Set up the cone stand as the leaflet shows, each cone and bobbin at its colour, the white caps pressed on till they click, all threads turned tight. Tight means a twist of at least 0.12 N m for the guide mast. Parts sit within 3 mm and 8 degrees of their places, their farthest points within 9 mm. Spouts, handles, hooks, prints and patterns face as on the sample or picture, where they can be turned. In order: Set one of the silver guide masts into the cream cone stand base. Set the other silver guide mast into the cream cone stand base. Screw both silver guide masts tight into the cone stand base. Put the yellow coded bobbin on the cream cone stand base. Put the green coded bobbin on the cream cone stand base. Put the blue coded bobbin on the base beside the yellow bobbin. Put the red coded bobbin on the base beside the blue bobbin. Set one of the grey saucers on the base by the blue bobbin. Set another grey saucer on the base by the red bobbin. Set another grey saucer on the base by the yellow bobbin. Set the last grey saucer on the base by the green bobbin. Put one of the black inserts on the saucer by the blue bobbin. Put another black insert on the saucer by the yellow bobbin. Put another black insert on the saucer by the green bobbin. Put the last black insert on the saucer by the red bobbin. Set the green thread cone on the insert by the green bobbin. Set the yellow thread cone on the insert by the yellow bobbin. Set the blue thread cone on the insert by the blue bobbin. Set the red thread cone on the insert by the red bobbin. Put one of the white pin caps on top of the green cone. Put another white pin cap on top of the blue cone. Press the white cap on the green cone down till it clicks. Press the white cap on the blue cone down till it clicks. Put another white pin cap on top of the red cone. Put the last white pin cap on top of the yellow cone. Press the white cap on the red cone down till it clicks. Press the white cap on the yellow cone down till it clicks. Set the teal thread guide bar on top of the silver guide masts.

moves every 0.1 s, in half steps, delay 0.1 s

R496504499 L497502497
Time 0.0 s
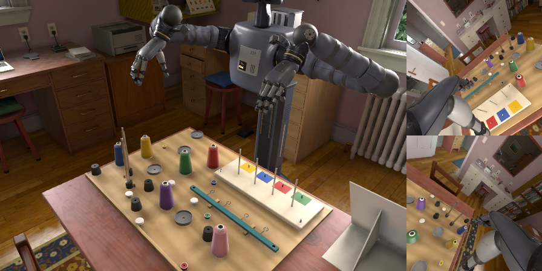C531 R455599514500600500423500437096t515488623i521606624m504606625r487607622l472604602e452579602 L555605475500600500577500563096t515512623i521394624m504394625r487393622l472396602e644595486

R498500499 L496498499
R498490499e499482502 L496488499e500486500
R498476499e499468502 L496476499e500474500
R499464498e500456500 L498464499e498466499
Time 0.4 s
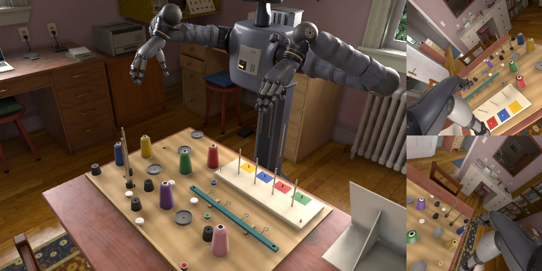C531 R455596514500600500423500437096t515488623i521606624m504606625r487607622l472604602e452578602 L554603475500600500577500563096t515512623i521394624m504394625r487393622l472396602e644593486

R499454498e502450501 L498454499e500454500
R499448498e502446499 L499448498e503442503
R499454498e502452501 L499454498e503448503
R498464499e500458500 L498464499e500462500
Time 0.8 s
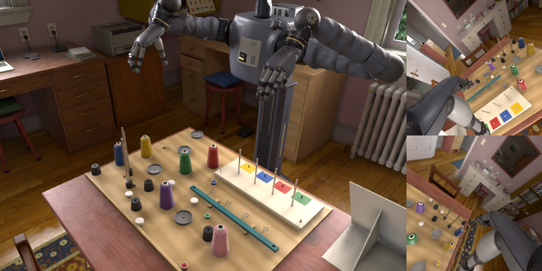C531 R455586514500600500423500437096t515488623i521606624m504606625r487607622l472604602e452568602 L554592475500600500577500563096t515512623i521394624m504394625r487393622l472396602e644583486

R499466498e499458502 L496466499e500464500
R499466498e499458502 L496466499e499466498
R499464498e499458502 L496464499e499464498
R498464499e499456502 L496462499e499462498
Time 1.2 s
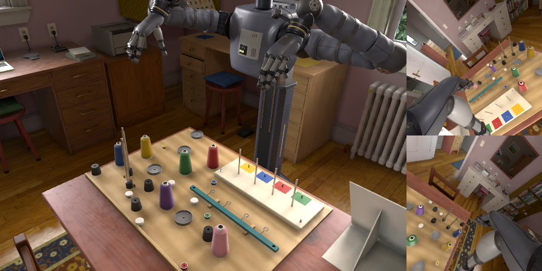C531 R455578514500600500423500437096t515488623i521606624m504606625r487607622l472604602e452560602 L554584475500600500577500563096t515512623i521394624m504394625r487393622l472396602e645574486

R498460499e499454502 L497458497e498458499
R498460499e499454502 L496460499e498460499
R499462498e500454500 L496460499e498458499
R499462498e500454500 L496460499e498458499
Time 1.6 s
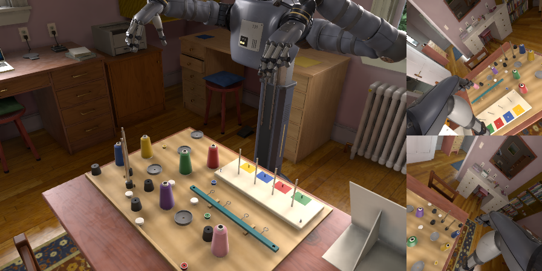C531 R455568514500600500423500437096t515488623i521606624m504606625r487607622l472604602e452551602 L554575475500600500577500563096t515512623i521394624m504394625r487393622l472396602e645565486

R497464497e499456502 L497462497e497466497
R497474497e497460503 L496474499e492482493
R497488497e497476503 L496488499e493494494
L497500497e497500497
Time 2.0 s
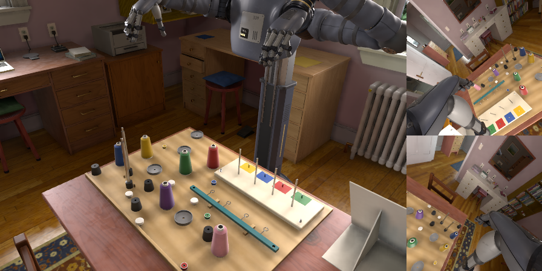C531 R455561514500600500423500437096t515488623i521606624m504606625r487607622l472604602e452542602 L554568475500600500577500563096t515512623i521394624m504394625r487393622l472396602e644558486

Le498502499
R498504499
hold
hold
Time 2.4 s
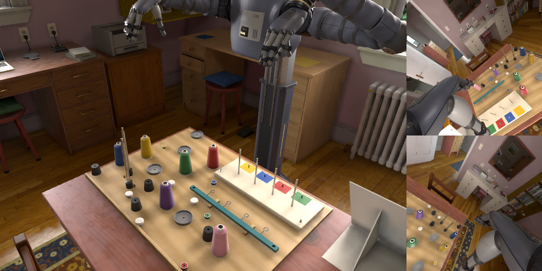C531 R455561514500600500423500437096t515488623i521606624m504606625r487607622l472604602e452542602 L554568475500600500577500563096t515512623i521394624m504394625r487393622l472396602e644558485

B500500502
B501500508
B501500517
B502500525
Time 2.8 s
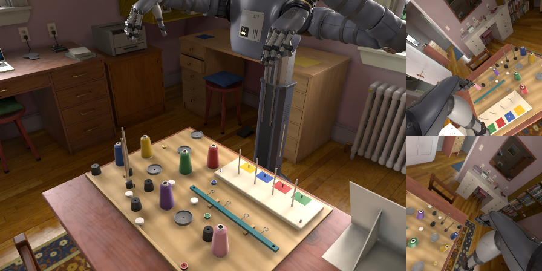C531 R456561513500600500423500436096t515488623i521606624m504606625r487607622l472604602e452542601 L556568475500600500577500564096t515512623i521394624m504394625r487393622l472396602e645558486

R500502494 L499502496 B502500533
B503500541
B504500549
R495506496 L492504498 B505500556
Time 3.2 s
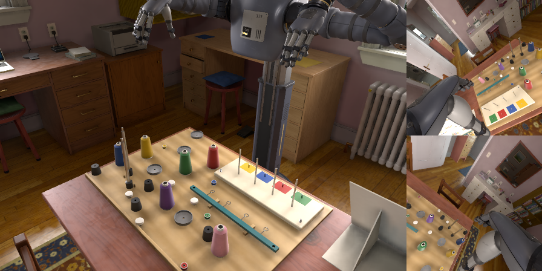C531 R467561500500600500431500428096t515488623i521606624m504606625r487607622l472604602e453542590 L570568473500600500569500572096t515512623i521394624m504394625r487393622l472396602e655557493

B505500561
R501498511 B504500566
B504500571
L508502500500498500500 B505500575
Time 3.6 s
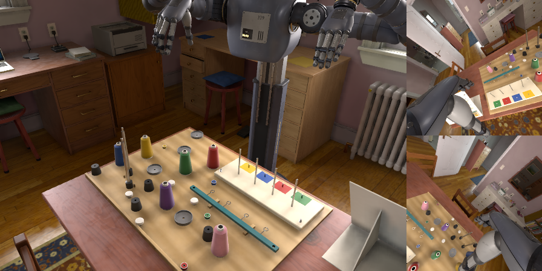C531 R485561480500600500445500416096t515488623i521606624m504606625r487607622l472604602e456541567 L592568473500600500555500584096t515512623i521394624m504394625r487393622l472396602e672559507

B506500578
B506501581
B506501584
B506501585
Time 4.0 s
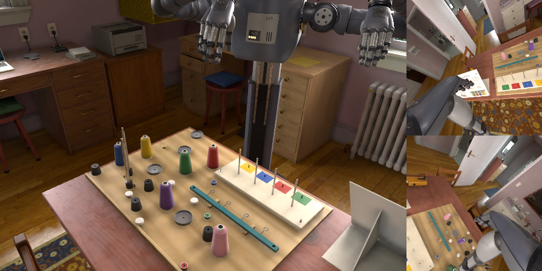C531 R518561461500600500466500406096t515488623i521606624m504606625r487607622l472604602e467541539 L622568479500600500533500594096t515512623i521394624m504394625r487393622l472396602e691560531

B506501584
B506501583
B506501582
B506501580
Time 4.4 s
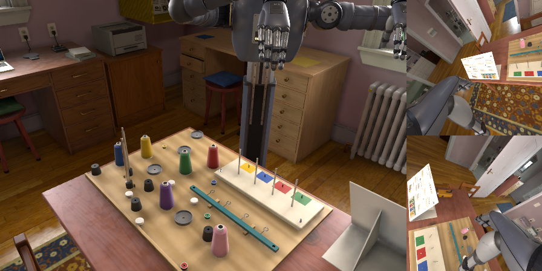C531 R553561450500600500491500400096t515488623i521606624m504606625r487607622l472604602e485541513 L650568494500600500508500600096t515512623i521394624m504394625r487393622l472396602e704560561

B506501577
B506501572
B505500567
B504500562
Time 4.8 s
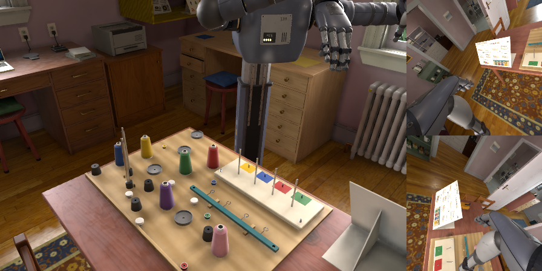C531 R587561448500600500514500401096t515488623i521606624m504606625r487607622l472604602e507541493 L672568512500600500486500599096t515512623i521394624m504394625r487393622l472396602e710560590

B504500557
B504500551
B503500544
R496502499 L496502499 B503500536
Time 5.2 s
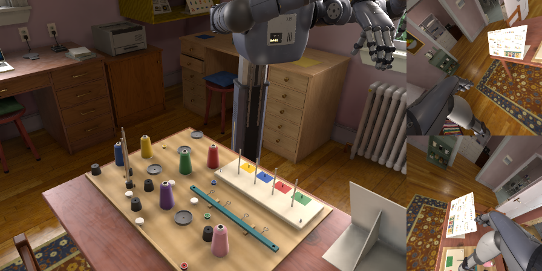C531 R612561451500600500530500404096t515488623i521606624m504606625r487607622l472604602e526541482 L685568528500600500470500595096t515512623i521394624m504394625r487393622l472396602e709560613

B502500528
R496502499 B501500520
L498502499500502500500 B501500512
R496502499 B501500503
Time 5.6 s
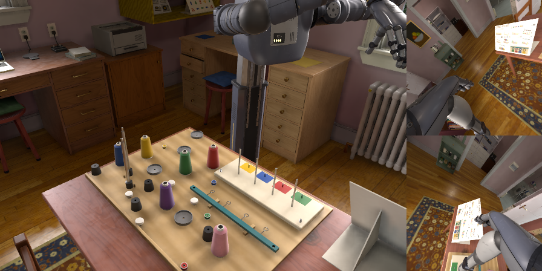C531 R623561454500600500537500407096t515488623i521606624m504606625r487607622l472604602e537541478 L690568537500600500462500593096t515512623i521394624m504394625r487393622l472396602e707559625

B502500494
L499502498 B505500484
B508500475
B511500466
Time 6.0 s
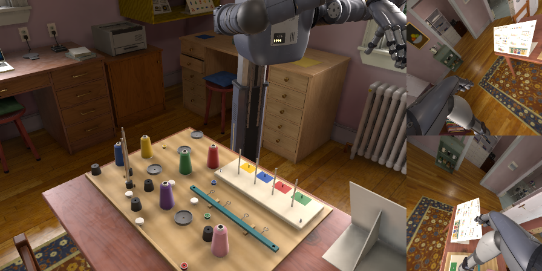C531 R620561452500600500535500406096t515488623i521606624m504606625r487607622l472604602e536541477 L689568533500600499465501594096t515512623i521394624m504394625r487393622l472396602e708559622

R497504497 L499502496 B514500458
B517499450
R497502497 L497502497 B519499443
R497502497 B521499437
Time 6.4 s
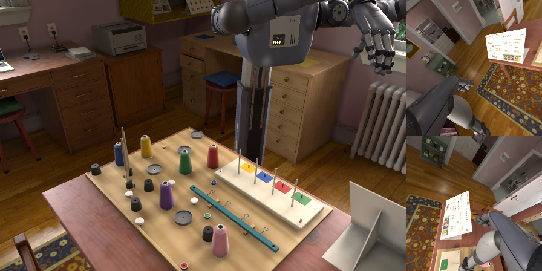C531 R602561440500600500522500402096t515488623i521606624m504606625r487607622l472604602e524541477 L682568511500600500478500598096t515512623i521394624m504394625r487393622l472396602e712558600

B523499432
B525498426
R498502499 L498502499 B526498422
B527498420
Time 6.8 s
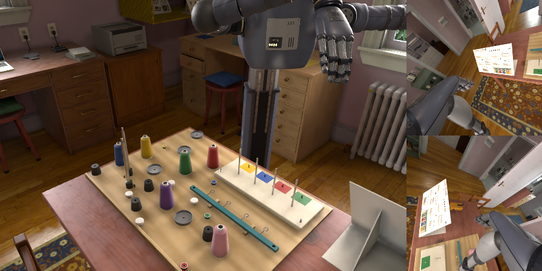C531 R572561427500600500501500400096t515488623i521606624m504606625r487607622l472604602e504541479 L665568480500600500499500600096t515512623i521394624m504394625r487393622l472396602e713558562

R496502501 B528498419
B528498417
B528498417
B527498418
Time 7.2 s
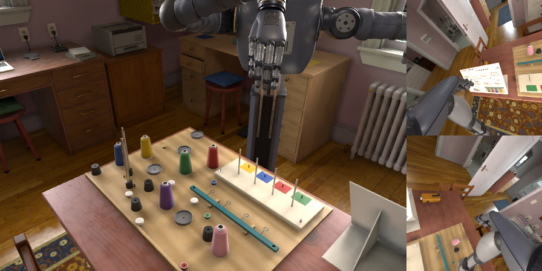C531 R534561419500600500477500403096t515488623i521606624m504606625r487607622l472604602e481541487 L637568448500600500523500597096t515512623i521394624m504394625r487393622l472396602e704557517

B526498421
B525498425
B524498429
B523498435
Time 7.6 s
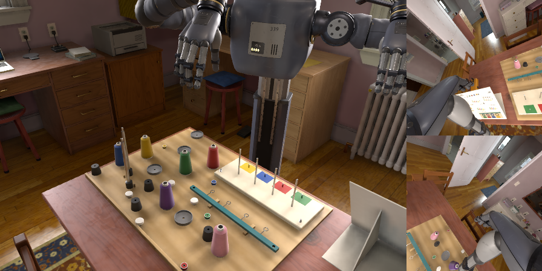C531 R498561422500600500455500411096t515488623i521606624m504606625r487607622l472604602e461541500 L604568426500600500545500589096t515512623i521394624m504394625r487393622l472396602e685557477

B520498442
B518499449
L503502503 B515499456
R504500501 B512499464
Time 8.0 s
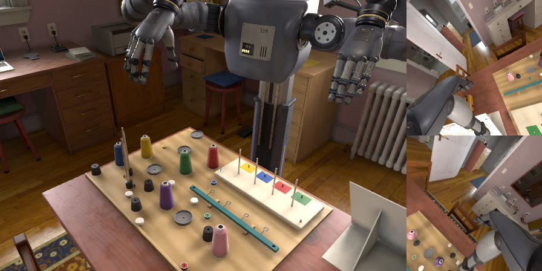C531 R471561428500600500441500420096t515488623i521606624m504606625r487607622l472604602e448541513 L577568415500600500560500580096t515512623i521394624m504394625r487393622l472396602e665557450

B509499472
L504500501 B507499481
R504500501 B504499491
R504502499 L504502501
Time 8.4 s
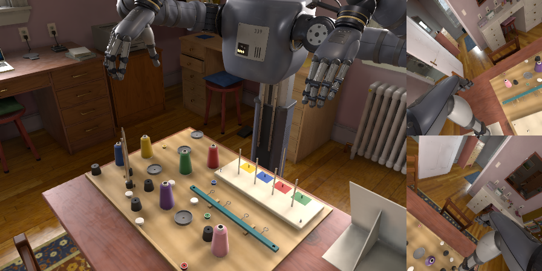C531 R460561433500600500435500424096t515488623i521606624m504606625r487607622l472604602e443541520 L565568411500600500565500576096t515512623i521394624m504394625r487393622l472396602e653558438

hold
R504500501
L502502501
hold
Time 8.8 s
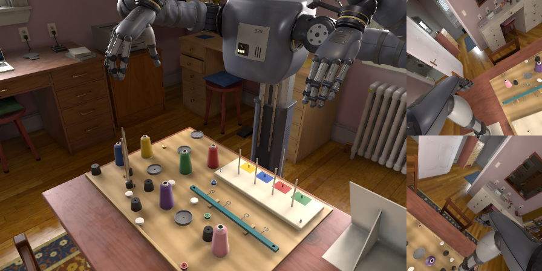C531 R462561433500600500435500424096t515488623i521606624m504606625r487607622l472604602e443541519 L566568411500600500565500576096t515512623i521394624m504394625r487393622l472396602e652558437

hold
hold
hold
B500500500
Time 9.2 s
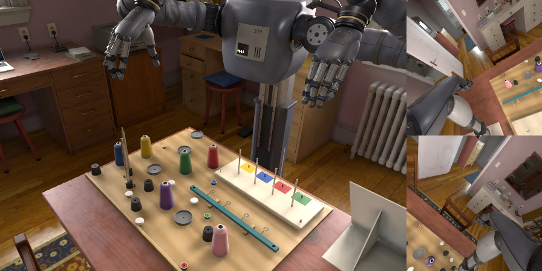C531 R461561433500600500435500424096t515488623i521606624m504606625r487607622l472604602e443541520 L565568411500600500565500576096t515512623i521394624m504394625r487393622l472396602e652559437

R502504501499500498500
R505506497498498493500
R511508493497496489500
R517512491494496484500e498506501
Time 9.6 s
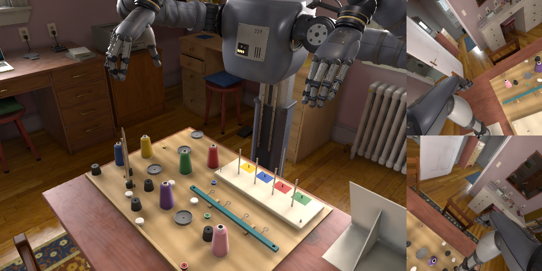C531 R462562432503600499435501424096t515488623i521606624m504606625r487607622l472604602e443542520 L565568411500600500565500576096t515512623i521394624m504394625r487393622l472396602e652559437

R525514487492496477500e494510507
R530512484490494470500e491514508
R535510481488494463500e492518506
R539508480486494456500e492520506
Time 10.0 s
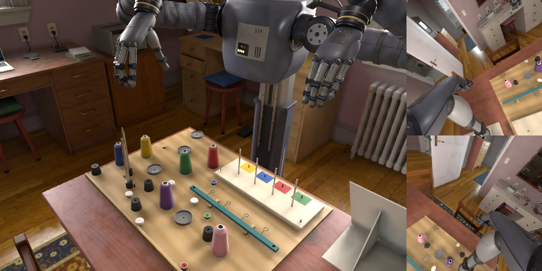C531 R469564429522597494439508421096t515488623i521606624m504606625r487607622l472604602e442544520 L565568411500600500565500576096t515512623i521394624m504394625r487393622l472396602e652559437

R544502480484496449500e488528513
R544492480482498442500e488532511
R544480480479500437500e488532511
R537468480479502431500e487534515
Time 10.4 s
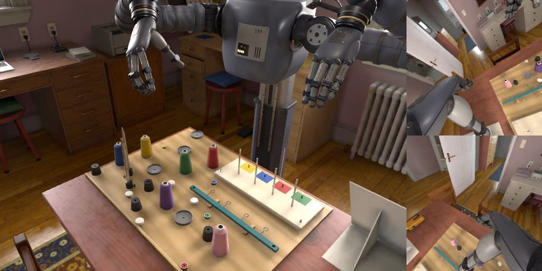C531 R479562424558580484447521418096t515488623i521606624m504606625r487607622l472604602e439550522 L565568411500600500565500576096t515512623i521394624m504394625r487393622l472396602e652559437

R529454481479506423500e486534519
R514442481479510416500e486538519
R494430484478514412500e488542519
R471420485479516408500e490544520
